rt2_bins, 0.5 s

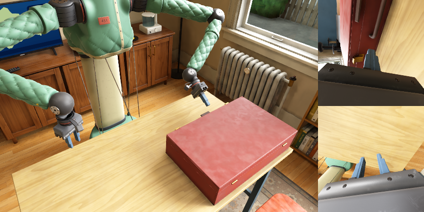R 655 -486 193, 0 0 -100, 45 -89 0, 33. L 732 265 97, 87 -5 -49, -49 0 -87, 0. Base. Camera 1410 -602 939, -62 47 -63, 60 80 1

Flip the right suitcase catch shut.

0 128 127 127 128 128 128 178 120 62 128 128 130 128 255 128 128 128
